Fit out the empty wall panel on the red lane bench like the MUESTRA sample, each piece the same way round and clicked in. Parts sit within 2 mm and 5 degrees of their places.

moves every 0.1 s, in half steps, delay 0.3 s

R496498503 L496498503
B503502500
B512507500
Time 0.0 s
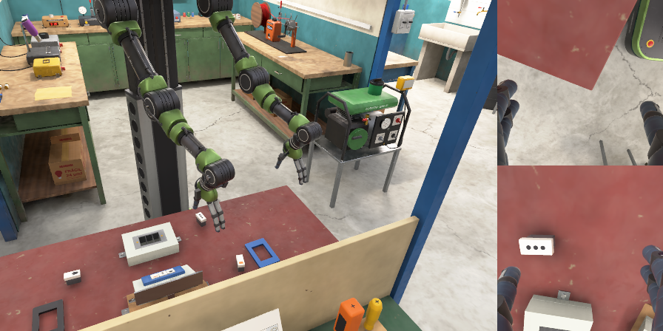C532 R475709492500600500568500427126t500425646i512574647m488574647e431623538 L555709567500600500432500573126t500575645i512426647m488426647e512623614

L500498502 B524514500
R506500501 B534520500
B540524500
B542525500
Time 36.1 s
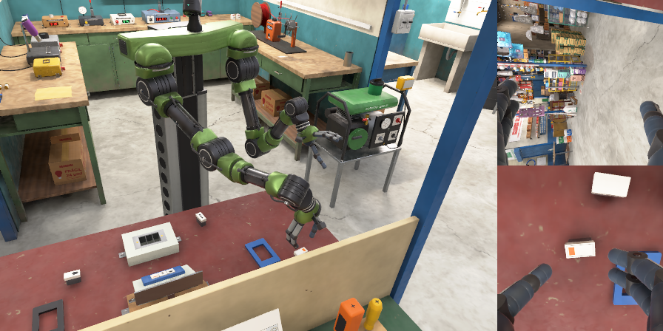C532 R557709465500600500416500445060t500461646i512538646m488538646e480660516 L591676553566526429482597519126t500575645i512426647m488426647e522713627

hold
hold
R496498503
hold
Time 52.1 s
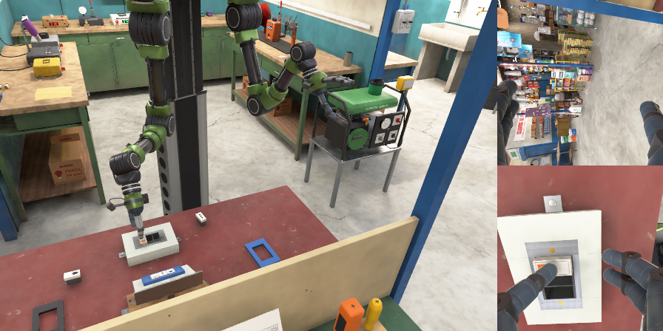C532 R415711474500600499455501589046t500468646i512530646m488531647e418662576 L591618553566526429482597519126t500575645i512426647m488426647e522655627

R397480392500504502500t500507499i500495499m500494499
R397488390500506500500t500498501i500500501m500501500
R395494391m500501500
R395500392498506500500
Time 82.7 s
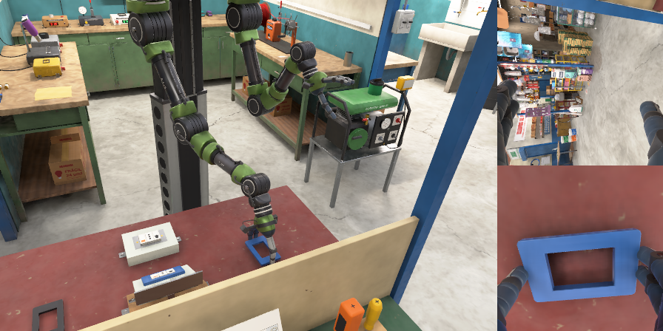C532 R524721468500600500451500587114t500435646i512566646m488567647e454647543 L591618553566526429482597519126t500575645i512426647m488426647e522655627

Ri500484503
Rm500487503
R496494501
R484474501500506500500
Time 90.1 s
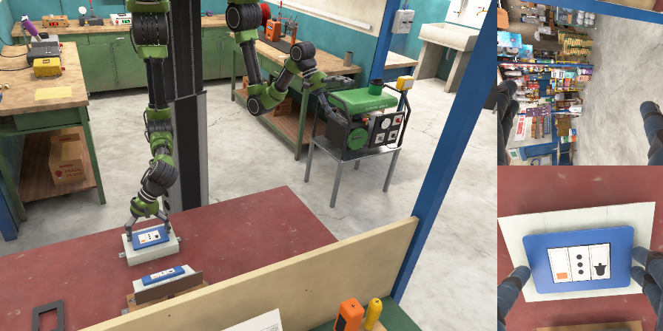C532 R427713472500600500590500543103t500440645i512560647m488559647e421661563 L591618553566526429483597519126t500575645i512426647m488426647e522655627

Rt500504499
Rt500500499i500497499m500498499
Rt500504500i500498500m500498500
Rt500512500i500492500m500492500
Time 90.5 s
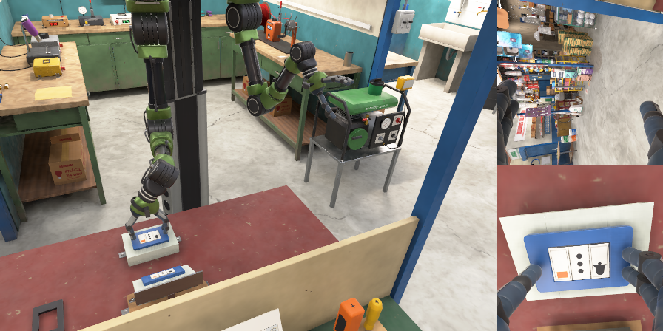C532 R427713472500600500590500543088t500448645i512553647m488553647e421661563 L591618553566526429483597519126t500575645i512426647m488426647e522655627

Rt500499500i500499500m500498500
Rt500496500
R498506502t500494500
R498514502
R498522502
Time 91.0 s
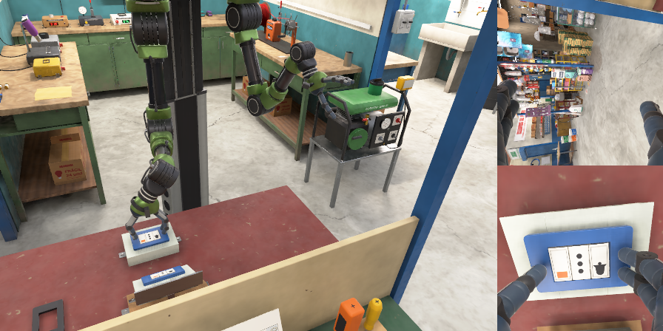C532 R427713472500600500590500543081t500451646i512549647m488549647e421661563 L591618553566526429483597519126t500575645i512426647m488426647e522655627

R500524502
R500528502
R500532502
R500532502
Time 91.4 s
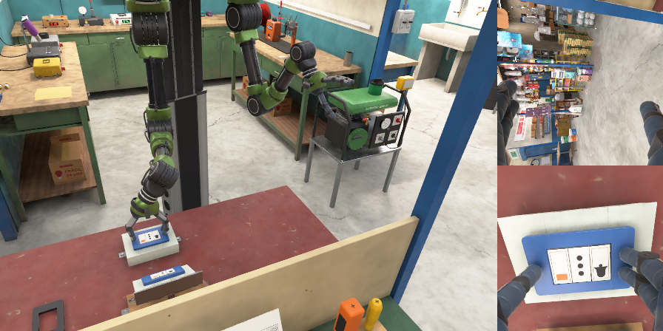C532 R427714472500600499590500543084t500449645i512550646m488550647e421661563 L591617553566526429483597519126t500575645i512426647m488426647e522655627

R498532502
Rm500501501
Rm500502501
hold
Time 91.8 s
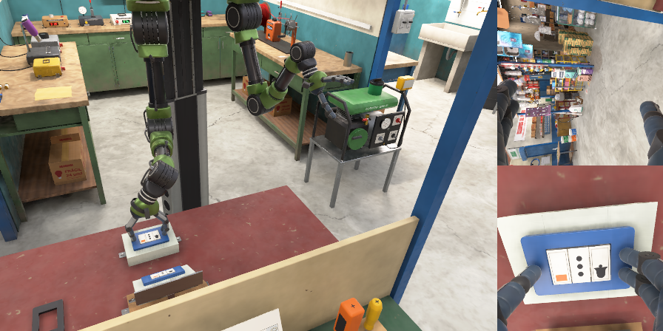C532 R427714472501600499590500543084t500449645i512549646m488549646e421660563 L591618554566526429482597519126t500575645i512426647m488426647e522655627

hold
R498510502t500500501i500501502m500502501
R500486502
R500448502
R498408502
R499372504i500500499m500499500
R497364507
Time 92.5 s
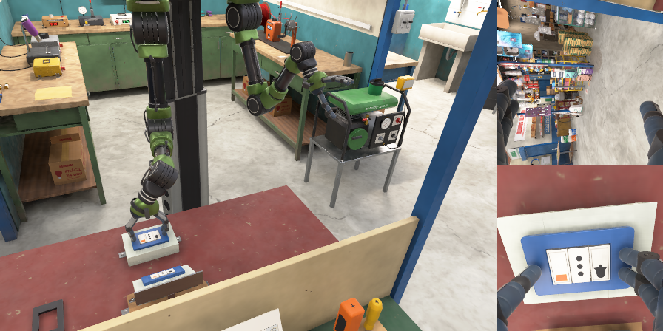C532 R427714472501600500590499543084t500449646i512549647m488550647e421661563 L591618553566526429482597519126t500575645i512426647m488426647e522655627

R499380506
R499408504
R500444500
R500470500
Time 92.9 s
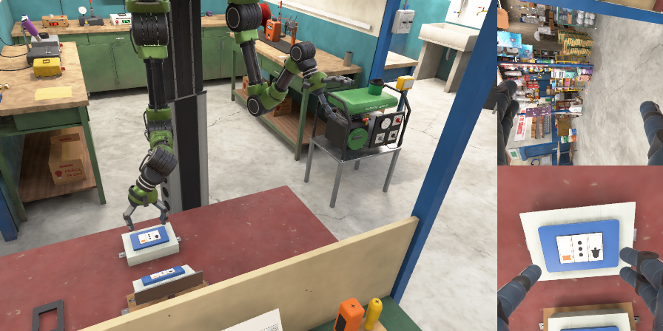C532 R427696472500600499590500543084t500449646i512550647m488550647e422660561 L590617553566526429483597519126t500575645i512426647m488426647e522655627

hold
hold
hold
hold
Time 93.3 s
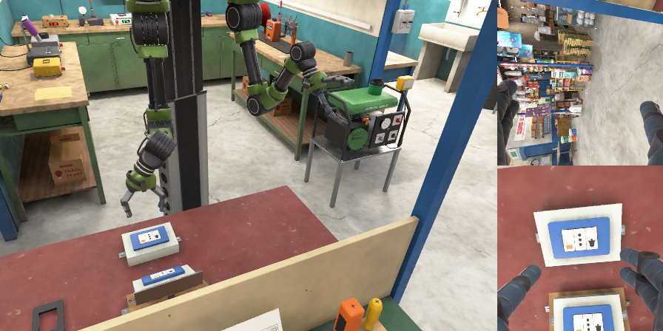C532 R427687472500600500590500543084t500449646i512550647m488550647e423660559 L591618553566526429483597519126t500575645i512426647m488426647e522655627

hold
hold
hold
hold
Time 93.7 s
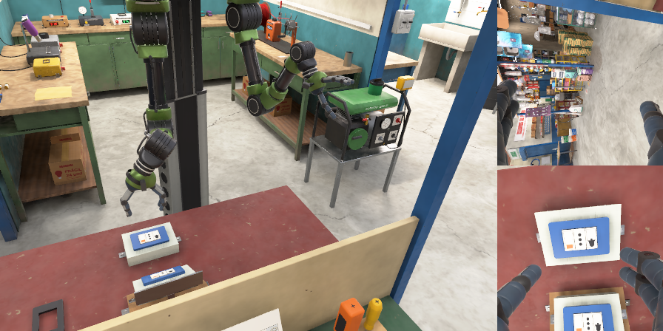C532 R427687472500600500590500543084t500449646i512550647m488550647e423660559 L590618553566526429483597519126t500575645i512426647m488426647e522655627

hold
hold
hold
hold
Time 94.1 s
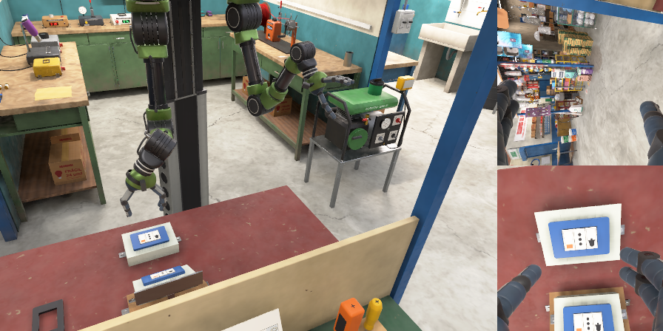C532 R427687472500600500590500543084t500449646i512550647m488550647e423660559 L591618553566526429483597519126t500575645i512426647m488426647e522655627

hold
hold
hold
hold
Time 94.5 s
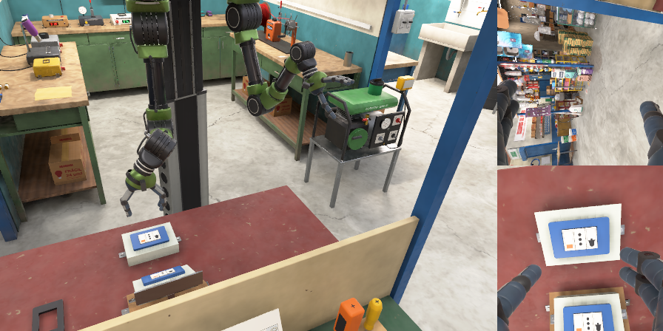C532 R427687472500600500590500543084t500449646i512550647m488550647e423660559 L591618553566526429483597519126t500575645i512426647m488426647e522655627

done
